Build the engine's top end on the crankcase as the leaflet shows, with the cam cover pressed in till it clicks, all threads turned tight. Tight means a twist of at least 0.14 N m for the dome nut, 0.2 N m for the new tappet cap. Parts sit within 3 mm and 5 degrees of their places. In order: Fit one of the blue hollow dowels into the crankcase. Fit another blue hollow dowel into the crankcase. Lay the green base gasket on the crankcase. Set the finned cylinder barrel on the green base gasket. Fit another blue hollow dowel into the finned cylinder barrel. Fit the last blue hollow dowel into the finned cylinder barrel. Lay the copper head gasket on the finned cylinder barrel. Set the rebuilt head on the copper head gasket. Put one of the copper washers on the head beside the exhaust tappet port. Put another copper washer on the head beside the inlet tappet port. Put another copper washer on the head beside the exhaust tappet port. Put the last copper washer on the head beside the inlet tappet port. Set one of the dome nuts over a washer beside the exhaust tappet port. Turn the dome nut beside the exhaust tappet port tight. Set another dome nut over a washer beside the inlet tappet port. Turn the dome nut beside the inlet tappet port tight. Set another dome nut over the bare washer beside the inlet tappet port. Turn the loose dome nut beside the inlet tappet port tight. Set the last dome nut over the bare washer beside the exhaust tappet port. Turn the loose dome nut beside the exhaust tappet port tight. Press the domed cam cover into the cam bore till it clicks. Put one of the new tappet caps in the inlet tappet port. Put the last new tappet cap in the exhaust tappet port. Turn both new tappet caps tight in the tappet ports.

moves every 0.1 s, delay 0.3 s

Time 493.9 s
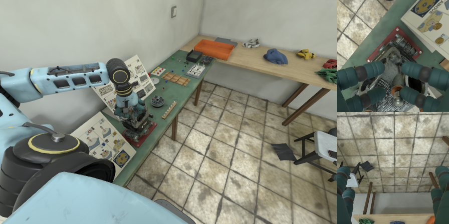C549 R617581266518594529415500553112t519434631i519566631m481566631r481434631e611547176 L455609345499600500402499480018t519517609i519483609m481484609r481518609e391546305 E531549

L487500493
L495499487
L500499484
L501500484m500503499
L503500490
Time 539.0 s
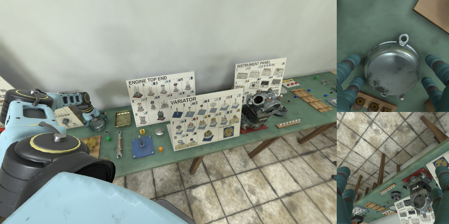C549 R617581266518594529415500553112t519434631i519566631m481566631r481434631e611547175 L383664373500600500427500432086t519551631i519449631m481448631r481551631e398564312 E531549

Lt500483498i500525497m500524497r500475497
Lt500467493i500548486m500547487r500452486
Lt500457486i500561472m500561473r500439472
Lt500461488i500558475m500558476r500443476
Lt499466491i500552481m500552482r500449481
Lt499472495i500546487m500545488r500456487
Lt499476496i500540490m500539491r500462490
Lt499479497i500536493m500535493r500466493
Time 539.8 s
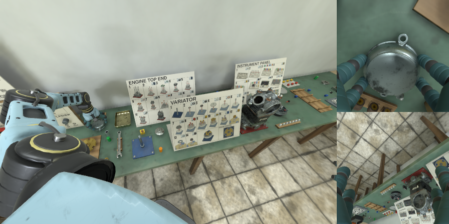C549 R617581266518594529415500553112t519434631i519566631m481566631r481434631e611547175 L383664373500600500427500432067t519540630i519457631m481456631r481541631e398564312 E531549

Lt499480498i500534494m500533495r500468494
Lt499481498i500533494m500532495r500469494
L500497499t499480498m500533495
L500494499t499478497i500537492m500537493r500465493
L501486498501502499500t499476496i500539491m500538492r500463492
L503478498502504499500m500539492r500463491
L508467497505509498500
L514457496508515498500
L522449494511522498500
L529445493514527499500
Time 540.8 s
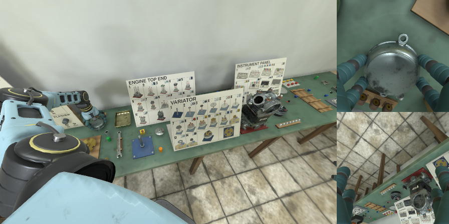C549 R617581266518594529415500553112t519434631i519566631m481566631r481434631e611547175 L384660372501600501425501434067t519540630i519457631m481456631r481541631e396560311 E531549

L539446492518532500500e483462460
L547451491520534502500t500477496i500538491m500538492r500464492e487467460
L554460489521535504500e491474464
L558468489523534505500
L561477489524534507500i500537492m500537492
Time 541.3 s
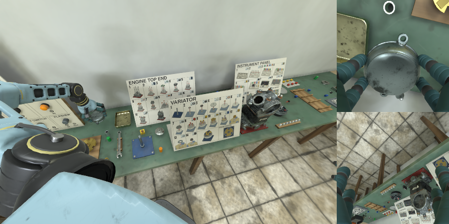C549 R617581266518594529415500553112t519434631i519566631m481566631r481434631e611547175 L394639371505598518408511463067t519540630i519457631m481457631r481541631e387543297 E531549

L563484489525533508500t499478497m500536493r500465492
L562490488526531509500
L558493489527529509500i501536493r501466493e491521486
L552495489528527508500
L546495490528526508500
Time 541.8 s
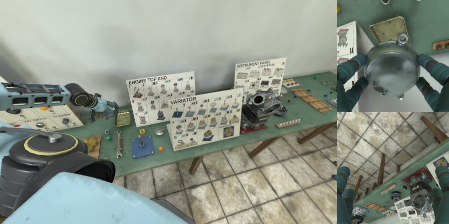C549 R617581266518594529415500553112t519434631i519566631m481566631r481434631e611547176 L418626368512587547402504518067t519540630i519457631m481457631r481541631e385533285 E531549

L539496490529524507500i501537492m501536493r501465493
L534496490529523507500
L531496488529522508500
L530495486530520509500e500538482
L530494485531518510500e501528493
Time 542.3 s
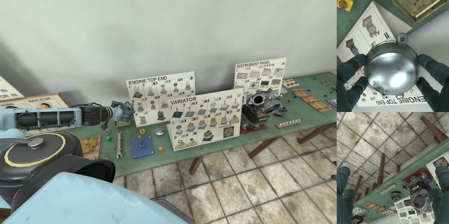C549 R617581266518594529415500553112t519434631i519566631m481566631r481434631e611547176 L441623364526564572418475552067t519540630i519457631m481456631r481541631e381545279 E531549

L531492483532516511500e502513513
L532490482533514512500e507499541
L532489481532512512500e514491563
L530490482529509510500e520492568
L525492484524506509500
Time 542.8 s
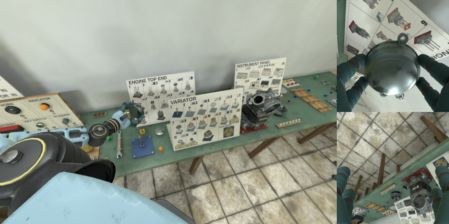C549 R617581266518594529415500553112t519434631i519566631m481566631r481434631e611547176 L457619358544529585443436551067t519540630i519457631m481456631r481541631e381558280 E531549

L518493489518503507500
L512496492513501505500
L506497495i501536493m501536493r501466493
hold
hold
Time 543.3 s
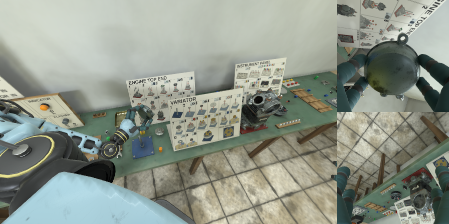C549 R617581266518594529415500553112t519434631i519566631m481566631r481434631e611547175 L467615351551504586458414529067t519540630i519457631m481456631r481541631e388557299 E531549

Li501537492m501536493r501466493
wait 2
Li501536493m501536493r501466493
hold
L499500500i501536493m501536493r501466493
Li501537492m501536493r501466493
Li501537492m501536493r501466493
Li501537492m501536493r501466492
Li501536493m501536493r501466493
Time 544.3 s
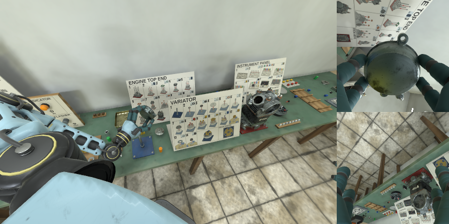C549 R617581266518594529415500553112t519434631i519566631m481566631r481434631e611547176 L469615350551500586460412524067t519540630i519457631m481456631r481541631e391558304 E531549

Li501536493m501536493r501466493
Li501536493m501536493r501466493 B500499501
Li501537492m501536493r501466493 B501495503
Li501537492m501536493r501466493 B501489506
L502499498i501536492m501536493r501466492 B502483510
Li501536493m501536493r501466493 B502478513
Li501536493m501536493r501466493 B503473516
Li502536493m502536493r502466493 B504467519
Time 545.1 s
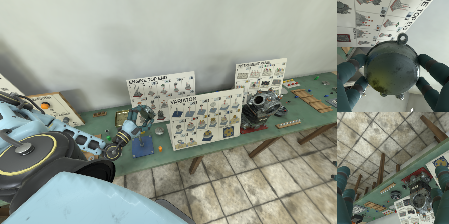C549 R617581266518594529415500553112t519434631i519566631m481566631r481434631e613547175 L469615350551500586459412524067t519540630i519457631m481456631r481541631e392558303 E531549

Li502537492m502536493r502466493 B505462523
Li502537492m502536493r502466493 B505457526
Li502536492m502536493r502466492 B505453528
Li502536493m502536493r502466493 B506449530
Li502536493m502536493r502466493 B507445532
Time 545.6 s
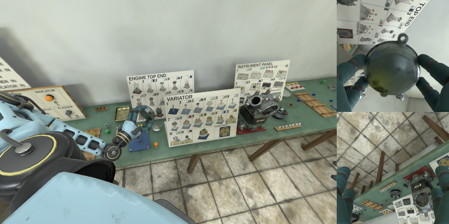C549 R617581266518594529415500553112t519434631i519566631m481566631r481434631e611547175 L470615350551500586459412524067t519540630i519457631m481456631r481541631e392558304 E531549

Li502536492m502536493r502466492 B508442535
Li502537492m502536493r502466493 B508439537
Li502537492m502536493r502466493 B508436538
L500499499i502536493m502536493r502466493 B509434539
Li502536493m502536493r502466493 B509432541
